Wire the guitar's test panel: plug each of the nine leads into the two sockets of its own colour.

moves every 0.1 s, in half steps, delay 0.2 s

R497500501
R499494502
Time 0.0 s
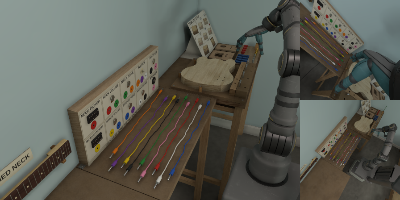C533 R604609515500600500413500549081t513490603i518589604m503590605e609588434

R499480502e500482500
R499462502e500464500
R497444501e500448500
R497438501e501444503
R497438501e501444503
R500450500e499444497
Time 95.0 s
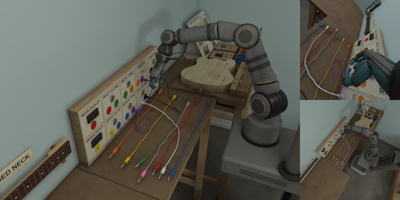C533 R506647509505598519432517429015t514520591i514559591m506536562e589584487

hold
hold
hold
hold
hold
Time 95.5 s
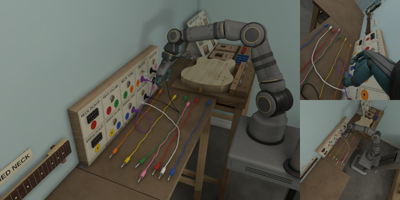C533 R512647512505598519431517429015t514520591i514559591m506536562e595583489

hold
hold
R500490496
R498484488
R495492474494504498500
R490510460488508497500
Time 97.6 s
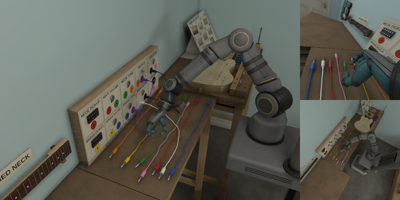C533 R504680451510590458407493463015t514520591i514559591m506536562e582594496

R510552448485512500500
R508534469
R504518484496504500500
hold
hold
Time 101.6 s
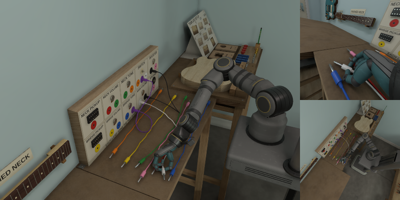C533 R508700431497584445401489489004t515527591i516548592m505538558e580631516

Rm501500498
hold
hold
hold
Rm500500498
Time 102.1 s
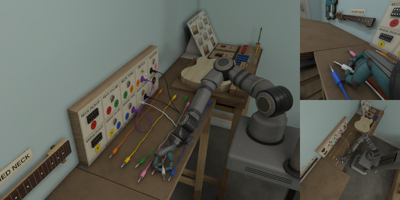C533 R508700430497584445401489489004t514527591i515548592m505539556e580631515

R501496503
R501472507
R501444513
R502424529499504497500t502514492i503487492m500499498
R502420548497510497500t502509495i502491495
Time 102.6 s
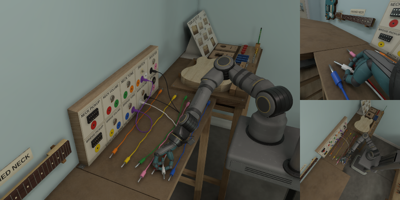C533 R508697431497584445401489489004t514527591i515548592m505539554e581626515

R502422576495522491500t501507496i501493496
R504426598492534488500
R504430615491542486500
R504436626491546486500t502509496i502492496
R501438632491546486500t502511495i502490495
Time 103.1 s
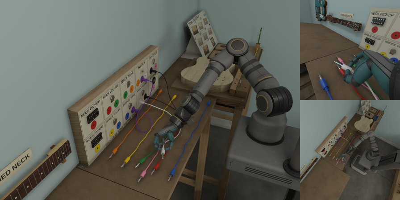C533 R508683444493582443400494503004t515526590i515548592m505538553e590609513

R501442634493548486500t502512494i502489493e551388400
R500442636492548488500t501510495i501491494e534402387
R498442635493550491500t501508496i500492495e523422389
R497444632492550493500t501507497e512444404
R496446630491550494500t502509496e507462423
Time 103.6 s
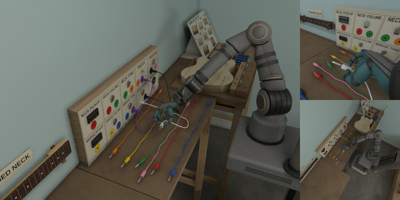C533 R508669473481580443408505538004t515527590i515548592m505538553e603583493

R496450628493550497500i502491495
R496454623493552497500t501508497i501493496
R498458620491552496500
R498464618491550496500
R502470615491550496500
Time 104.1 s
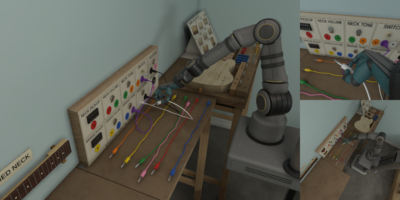C533 R507659499463577448427512568004t516526591i515548592m505538553e604578481

R505478612489550496500
R509486607489550496500
R511496601487550495500
R514504596487550495500
R516510588487550495500t501509495i502492495
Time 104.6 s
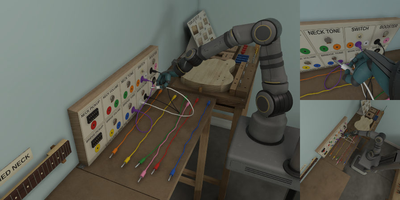C533 R508655519450575456452519586004t515527591i515548592m505538553e602578481

R517516582488548493500t500507496i501493496
R517518576487548490500
R513520570485548488500t501509496i502492495
R510520562485548488500t501511495i502490494
R506520556485548488500
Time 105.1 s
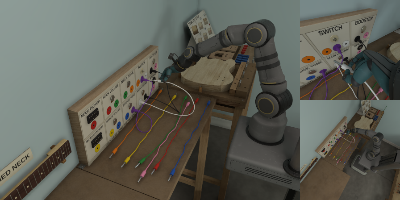C533 R511658538441574468487530594004t515526590i515548592m505538553e595580482

R500516548486548486500t501509495i501491494
R492514542487548484500t501508497i502493496
R484510535487546484500t501509496i502492495
R478506528489542485500t500507497i501493496
R474502522490536487500
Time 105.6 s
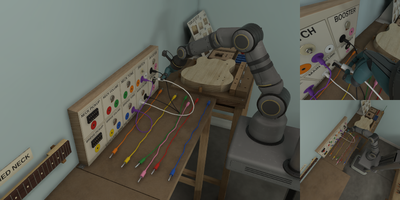C533 R511661548439577479518539590004t515527591i516548592m505538553e586583481

R468500520493528491500t501509495i501491494
R470500516494520493500t501511495i502490494
R478500511t501509496i502492495
Rt501508497i502493496
hold
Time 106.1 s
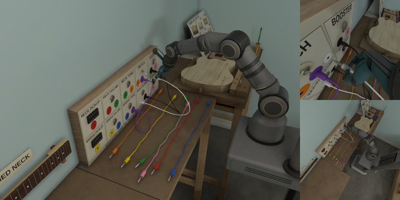C533 R505662552442580487540542581004t515526591i515548592m505538553e576590481

hold
hold
R495494502
R490488503
R489488506
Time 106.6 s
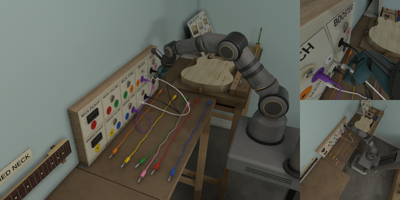C533 R504662553442580487541542581004t515527591i517548592m505538553e574591481

R489492506
R489498506
R489500506
R489500506
R489500506
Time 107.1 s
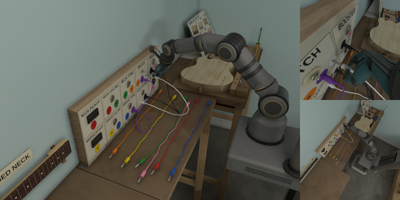C533 R502661554442580487541542581004t515527591i517548592m505538553e573593482

Rt502508496i500492495
Rt502510495i500490494
Rt502512494i501489493
Rt503514493i503488492
Rt503515492i503486491
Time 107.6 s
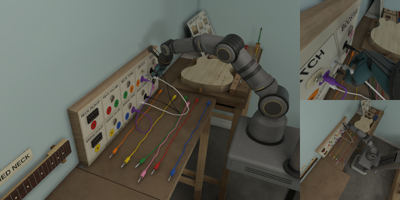C533 R501661554442580487541542581004t515526591i515548592m505538553e572594483

Rt503517491i503485490
R502500501
R508500497
R515500495t503517490
R521498491t502513493i502489493
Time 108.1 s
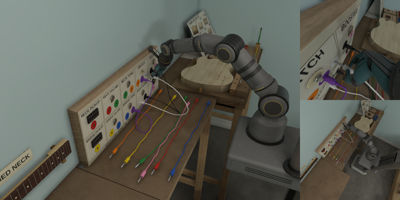C533 R501661554442580487541542581004t515526591i516548592m505538553e573594483

R518498492t501508496i501493496m500500499
hold
hold
hold
hold
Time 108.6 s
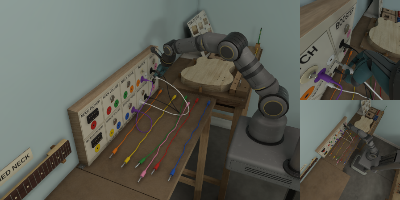C533 R504661553442580487541542581004t516526591i515548592m505538552e574591482

R496502500
R489506500
R487506501
R488502504
R489500506
R489500506
R489500506
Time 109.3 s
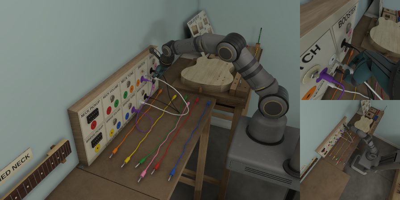C533 R502661553442580487541542581004t516526591i515548592m505538552e573593482

R489498506
R493498506
hold
hold
hold
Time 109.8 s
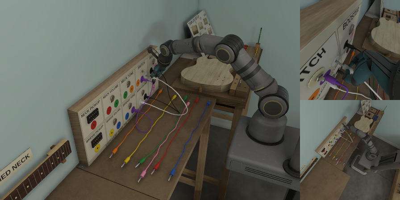C533 R500661554442580487541542581004t516526591i515548592m505538552e572595483

Rt501509495i502492495m500500501
R498498506t501511494i502490494
R496498509t501512494
R494500510t501513493i502488493
R492502510
R490504509
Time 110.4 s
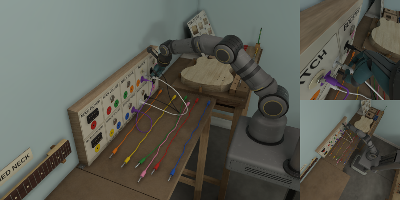C533 R499661555442580487541542581004t515526591i515548592m505538553e571596484

R489504506
R484502507t503516492i503485491
R482502508t503518490i503483489
R482502508t504520489i504481487
R484502509t504522486i505480484
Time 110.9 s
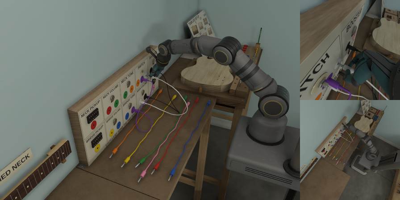C533 R498662556442580487541542581004t514527591i515548592m505538553e570597485

R482500508t504524485i505478482
R479502509t505525483i506477480
R479502509
R478502511
R479502509
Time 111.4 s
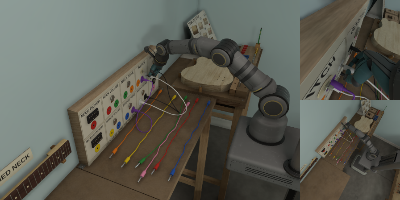C533 R496662557442580487541542581003t513527590i515548592m505538553e568601487

R479502509
R482502508
hold
hold
hold
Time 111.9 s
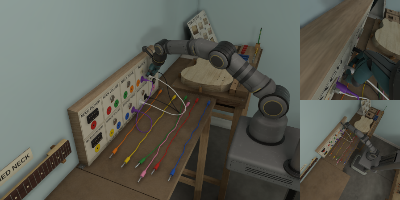C533 R494661558442581487541542581003t513528590i515548593m505538553e567603488

R489502506t505523485i506478482
R494502504t502512494i502488493
R500502500t500499500i500499500
R502502501i499501500
R503502499t500498500i498502500
R506496500t500498500i499503500
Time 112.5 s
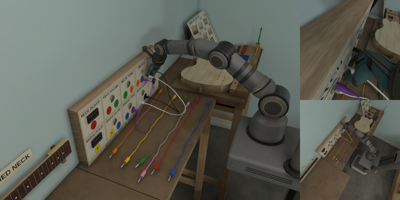C533 R493661558442580487541542581004t513527590i517548593m505538553e568602487

R510488502t500496500i499504499
R517476507t500491501i498510499m500499504
R523466507t500488501i498514499m500498506
R526464506501498498500t500485502i498517499m500499507
R526464504503494497500t500484508i499517506m500500505
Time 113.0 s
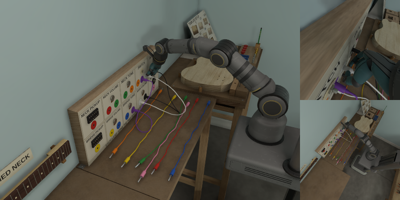C533 R495660558442580487541542581011t513522590i515553592m505538553e569600487

R521470502507488492500t500485511i499517512m500500504
R515472500511480489500t501482511i500517512
R507472494514472486500t501486505i501512506m500500502
R501470492517466483500t500491501i501507500
R499470491520460482500
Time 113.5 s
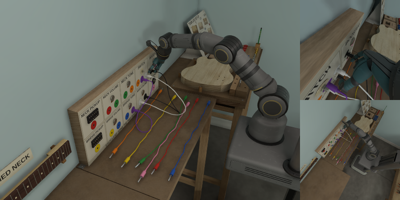C533 R499653559445583487538538584047t513499602i512582603m505536561e572596486

R503474497520458482500
R516486509520458482500t500499500
R532498521519458484500
R554512539519456484500
R570526552519456486500
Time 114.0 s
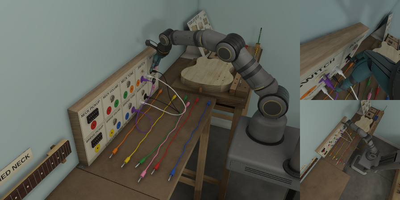C533 R501649558461591486514521597059t513490603i513585605m505536562e575593485

R577536561519456486500
R579542562519456486500
R569546553519456484500
R559548545520458482500
R544548535521458480500
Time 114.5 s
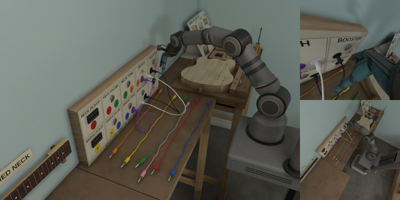C533 R516655569475596488485508599059t513489603i513585605m505536562e582590490

R533548524522460478500
R522546515522460478500
R513544510520460476500
R507540505520462476500
R500540500521462474500
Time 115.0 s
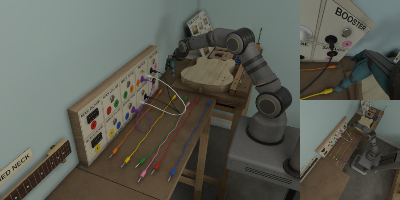C533 R524665575491600498458498591059t513489603i513585605m505536562e585591495

R497538497522464472500
R495536496522464472500
R493532497520464471500
R493532497520464471500
R491530496518466471500
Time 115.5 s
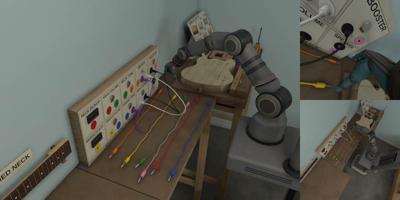C533 R525672576509599513435496576059t513489603i513585605m505536562e582594495

R489528496519466469500
R491526496519466469500
R490524498519466469500
R489524500518466471500
R487524499518468471500
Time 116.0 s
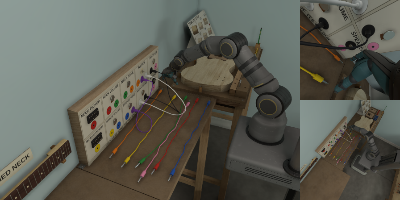C533 R523678576524592530418503558059t513489603i513585605m505536562e578597495

R489522500514472475500
R489520500513478479500
R490520503509484484500
R490520504506490490500
R492514503
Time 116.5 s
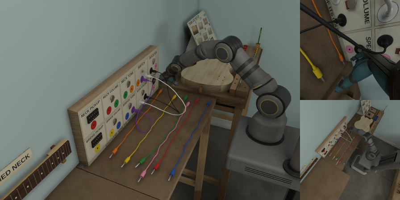C533 R522682576532584544410512542059t513489603i513585605m505536562e575600494

hold
R499502502500498500500
hold
hold
hold
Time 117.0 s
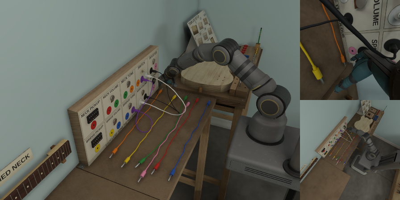C533 R520685577534581548409516538059t513489603i513585605m505536562e572602494

hold
R492510503
R486522507
R481532510
R483538510
R489542506
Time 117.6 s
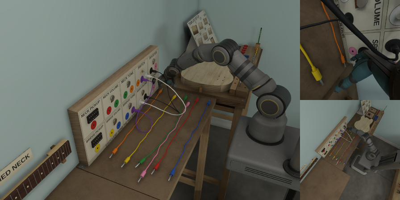C533 R519686577534581548409515538059t513489603i513585605m505536562e572603495

R494542504
R497534501
R500526500
R505514498
R512508496
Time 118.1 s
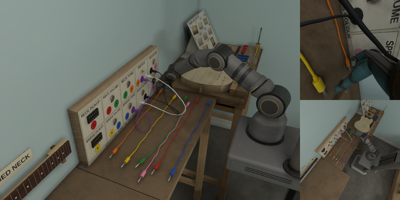C533 R517694578534581548409516538059t513489603i513585605m505536562e569610497

R517502494
R523500492
R525500491
R525498491
hold
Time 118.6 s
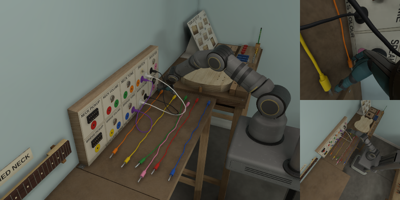C533 R519696577534581548409515538059t513489603i513585605m505536562e569609496

Ri500504499
R503500499i500505498
Ri500504499
Ri500502499
hold
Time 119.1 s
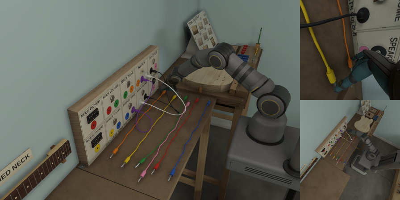C533 R522696576534581548409515538060t513490603i513587605m505536562e569607495

R500498500t500502501i500497501
R500492500502498501500t500508501i500492501
R499484502501498503500t500510498i500486494
R499480502502496505500t500512494i500486489
R499480504502496505500i500489487
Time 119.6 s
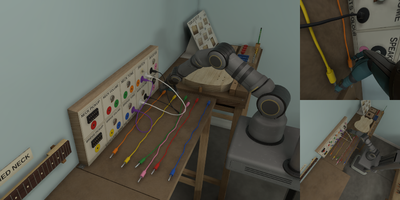C533 R522695576533581548409515538055t513493604i513583605m505536562e570606495

R498482506502494505500i500491491
R497484507502494505500t497498492i500497496
R496486509i500497499
R496488509502496505500t498499487i500498500
R494488510501496507500t499506492
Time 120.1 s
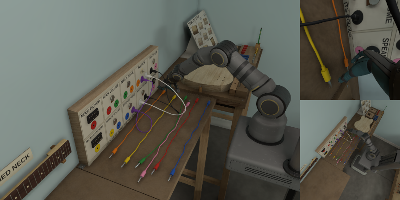C533 R522692577529581550407512535031t514508605i513567591m505536562e571604495

R494490510501494507500t499502500i500497500
R494490510t501512499i502488497m500500498
R494492510502494505500t500502498i500499500m500501500
R494494510502494505500t500500496i500502500m500500501
R496496511502494505500t500498497m500500501
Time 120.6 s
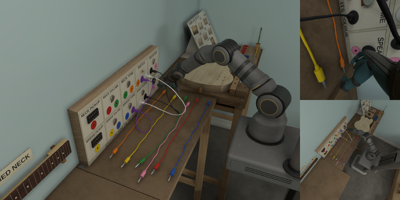C533 R521690579524582552406508532026t513511594i514562591m505536562e574603497

R496498509502496505500t500501499
R497498507502496505500t501502500
R495498507502496505500
R495498507502494505500
R498500506500494504500
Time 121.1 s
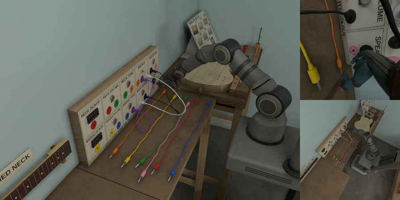C533 R519689581520582554404504529024t513514590i514564591m505537563e575604499

R500500504500496504500
R499500502500496504500
R500498500
hold
hold
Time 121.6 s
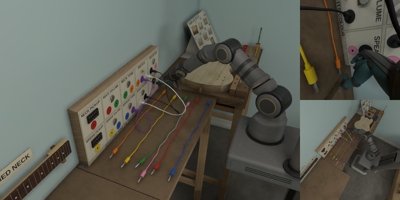C533 R519689582515582556403500525023t514514591i514564591m505537563e578604502

hold
R495516502500506500500t500502500i500498500
R490532503500512500500t500504500i500495500
R486548503500516500500t500504500
R486552503500516500500t500504500i501495501
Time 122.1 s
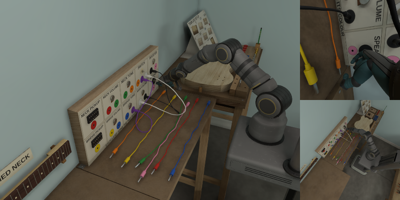C533 R518691582516582555404500527021t514516591i514562591m505537563e575605501

R490548503500512500500i501496501
R493536501t500503500i500495500
R496522500502504501500i500495500
Rt500503500i500495500
Rt501503500i501495500
